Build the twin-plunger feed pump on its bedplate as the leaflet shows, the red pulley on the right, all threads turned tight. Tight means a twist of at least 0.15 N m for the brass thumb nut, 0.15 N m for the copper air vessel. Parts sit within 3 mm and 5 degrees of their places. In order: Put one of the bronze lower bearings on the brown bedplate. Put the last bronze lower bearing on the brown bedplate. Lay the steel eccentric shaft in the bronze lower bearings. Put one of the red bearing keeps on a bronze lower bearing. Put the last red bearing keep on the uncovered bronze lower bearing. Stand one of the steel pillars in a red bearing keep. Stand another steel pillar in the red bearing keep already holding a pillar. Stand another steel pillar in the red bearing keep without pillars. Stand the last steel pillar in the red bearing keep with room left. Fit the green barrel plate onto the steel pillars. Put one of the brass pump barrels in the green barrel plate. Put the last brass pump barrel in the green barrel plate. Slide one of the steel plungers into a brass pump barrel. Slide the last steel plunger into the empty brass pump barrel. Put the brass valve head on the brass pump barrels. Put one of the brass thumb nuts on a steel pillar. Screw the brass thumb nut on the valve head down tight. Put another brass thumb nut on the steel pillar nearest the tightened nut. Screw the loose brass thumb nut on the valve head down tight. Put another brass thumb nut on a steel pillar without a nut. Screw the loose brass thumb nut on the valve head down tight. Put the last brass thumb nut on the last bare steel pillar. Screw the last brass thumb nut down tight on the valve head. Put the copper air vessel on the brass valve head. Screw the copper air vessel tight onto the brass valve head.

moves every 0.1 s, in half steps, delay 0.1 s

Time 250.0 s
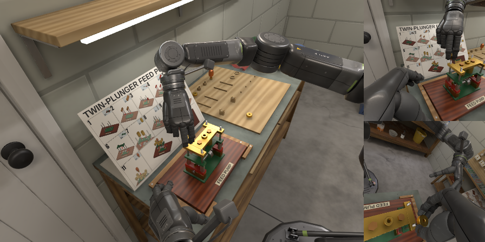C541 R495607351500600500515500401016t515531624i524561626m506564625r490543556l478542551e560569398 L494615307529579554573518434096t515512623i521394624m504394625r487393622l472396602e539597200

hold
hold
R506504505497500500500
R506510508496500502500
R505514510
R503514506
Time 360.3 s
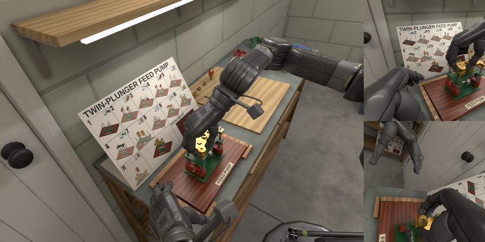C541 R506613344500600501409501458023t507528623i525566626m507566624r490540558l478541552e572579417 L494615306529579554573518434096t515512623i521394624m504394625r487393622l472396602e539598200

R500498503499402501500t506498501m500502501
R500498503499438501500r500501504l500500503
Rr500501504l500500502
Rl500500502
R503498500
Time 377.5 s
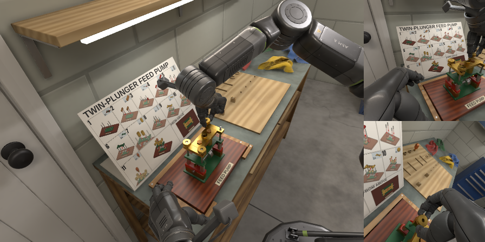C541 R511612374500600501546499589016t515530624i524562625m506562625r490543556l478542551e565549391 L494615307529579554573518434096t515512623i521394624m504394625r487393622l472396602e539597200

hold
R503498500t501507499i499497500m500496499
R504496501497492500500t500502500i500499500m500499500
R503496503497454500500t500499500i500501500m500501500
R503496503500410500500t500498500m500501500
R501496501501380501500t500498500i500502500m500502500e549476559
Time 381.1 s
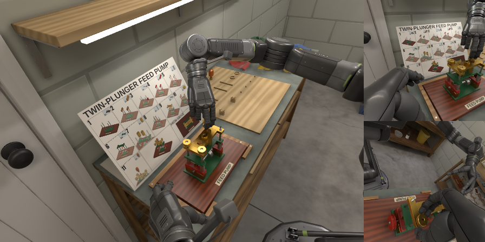C541 R511612374500600500515500401027t515526624i523568625m507568625r490540566l479539560e575581421 L494615307529579554573518434096t515512623i521394624m504394625r487393622l472396602e539597200

R503494500500498500500t500505500i500495500m500495500
Rt500505500
R501496499500508500500i500499500m500499500
R501498499500548500500t501508498i500497499m499497499r500500499l500500498
R501498501501590501500t501514495i499494498m499495497r500500497e563492553
R504498501500616500500t501515495m500494497l501500497
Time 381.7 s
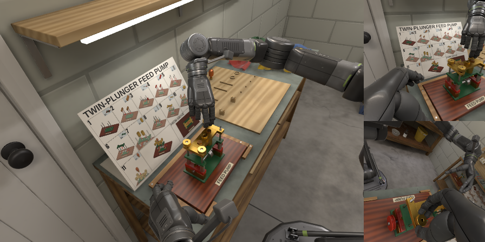C541 R511612374500600500497500400018t515530624i524564625m506563625r490540565l479539559e580581425 L494615307529579554573518434096t515512623i521394624m504394625r487393622l472396602e539597200

R504496501499620501500t502514496i499493498m500495498r500500497e577470549
R503496500499616501500t504514496i499491497m500494498r500500497l501500497e568458535
R501496499499608501500t504515495r500500497
R503496497499604501500t504514496r500500497l500500498
R501496499499602501500i498492498r500500497l500500498
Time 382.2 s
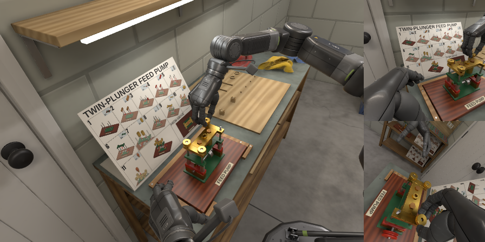C541 R511612375500600501423501436016t513532624i524564625m506562624r490540561l479539555e593574433 L494615307529579554573518434096t515512623i521394624m504394625r487393622l472396602e539598200

R501496499500602500500e491450481
R500496497500606500500t505513496i498493498m500496499r500501498l500501498
R500496497501612499500t504512497e450442451
R499498499500618500500i499493498
R499496499503624500500t504511497i499494498m500497499r499501499l500501499e422452423
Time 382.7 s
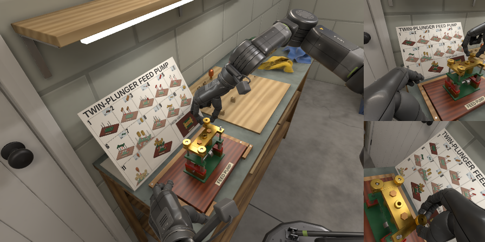C541 R512612374500600499404501526017t514531624i523563625m506562624r491540557l479540552e588561426 L494615307529579554573518434096t515512623i521394624m504394625r487393622l472396602e539598200

R500496500503626500500
R500496500501628499500t505511497i499495499m500498499r499501499l500501499e418464403
R500498500501628499500i499496499r500502499e430452393
R500498500501630499500e446436382
R501498501501630499500e454444382
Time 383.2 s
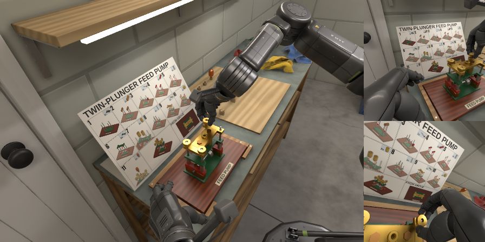C541 R512612374500600499463501593017t514530624i523563625m506562624r490542556l478541551e574553409 L494615307529579554573518434096t515512623i521394624m504394625r487393622l472396602e539598200

R500496503501628499500
R500496503501596499500e463508439
Rt505512497i499494498m500497499
R502496504500514500500
hold
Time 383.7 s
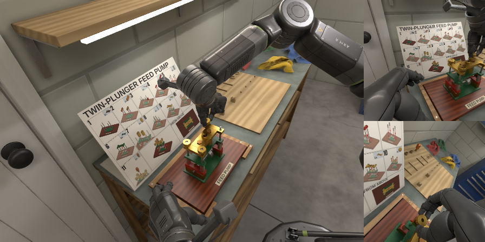C541 R511612374499600500545500589017t514530624i523563625m506563624r490543556l478541551e565548391 L494615307529579554573518434096t515512623i521394624m504394625r487393622l472396602e539598200

Rt505513497
Rt503508498i500496499m500498499
Rt501502500i500499500m500499500
Rt500499500i500501500m500501500
Rt500499500i500502500m500502500
Rt501499500i500503500m500502500
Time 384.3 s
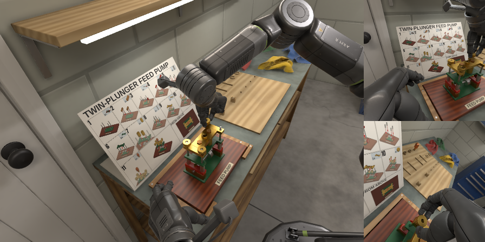C541 R511612375499600500546500589021t513528625i523564625m506564625r490543556l478541551e565548391 L494615307529579554573518434096t515512623i521394624m504394625r487393622l472396602e539598200

Rt501498500i500503500m500503500
hold
Rt501499499
Rt501499499m500501500r500499502l500499501
R503498500t501499500i500501500m500501500r500497503l501497503
R503498500500486500500r500498506l500498505
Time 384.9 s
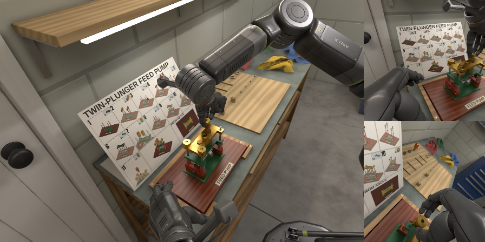C541 R511611375500600500546500589025t514526624i523567625m506566625r490543556l478541551e565548391 L494615307529579554573518434096t515512623i521394624m504394625r487393622l472396602e539598200

R503498500500444500500m500501500r500499504l500499503
R503498503500404500500r500500503l500500502e540472542
R504498501500380500500m500501501r500500502l501500502
R503496503500374500500r500500502
R501496501500374500500r500500502e566498585
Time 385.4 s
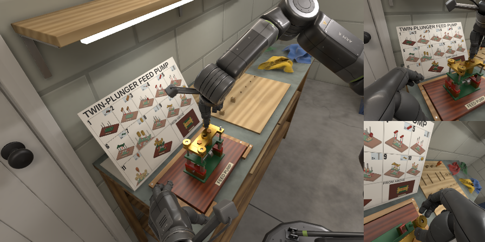C541 R511612374500600500495500600028t515525624i523568625m506568625r490540562l478539556e572544398 L494615307529579554573518434096t515512623i521394624m504394625r487393622l472396602e539597200

R501498501500374500500r500500502l500500502
R503498500500374500500r500500502e575526593
R503498500499376501500r500500502l500500502
R503498503499382501500e567550581
R503498503499388501500
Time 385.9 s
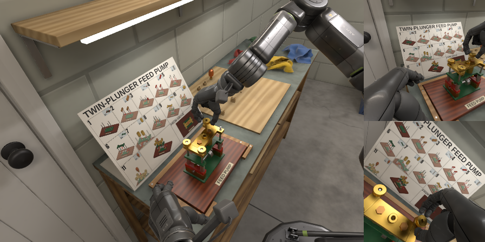C541 R511612374500600501407500536028t515525624i523568625m506568626r490540566l479539559e591550423 L494615307529579554573518434096t515512623i521394624m504394625r487393622l472396602e539598200

R501498501499396501500
R500498503497402500500e526550537
R499498501499406499500
R499498501500404500500e485576522
R500500500499404501500e467600513
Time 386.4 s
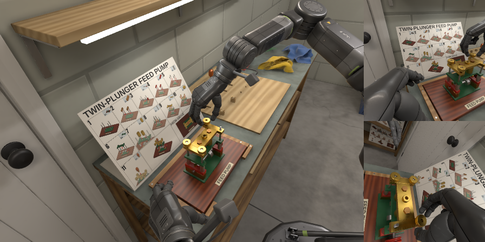C541 R511611374500600501411501455028t515525624i523568625m506568626r490540566l479539560e596563431 L494615307529579554573518434096t515512623i521394624m504394625r487393622l472396602e539597200

R503500503499396499500e446608497
R503500503499386499500
R503500500500376500500
R503498497500374500500
R503496494500400500500
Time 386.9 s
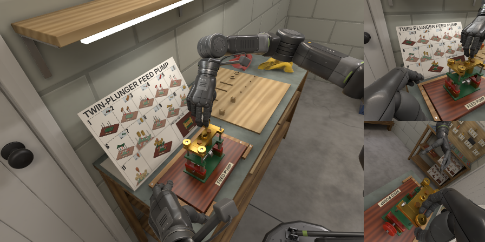C541 R511612375500600500471500404028t515525624i523568625m506568626r490540566l479539560e584579428 L494615307529579554573518434096t515512623i521394624m504394625r487393622l472396602e539597200

R503498497500446500500
R503498500
hold
hold
Rt500504500i500498501m500496500
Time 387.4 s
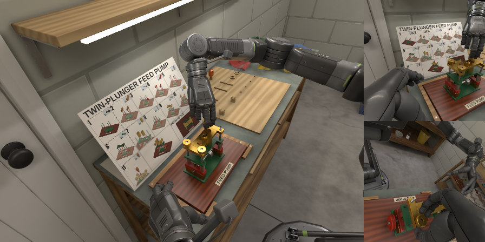C541 R511611374500600500516500401028t515525624i523568625m506568626r490540566l479539560e575580421 L494615307529579554573518434096t515512623i521394624m504394625r487393622l472396602e539597200

R500500500t500505500i500496501m500495500
Rt500505500i500495500m500495500
R503500500500508500500t500504499i500498499m500498499
R503498500500546500500t501509497i500496498m500496498r500500498l500500498e535494530
R501498501500590500500t501514496i499494498m500494497r500500497l501500497
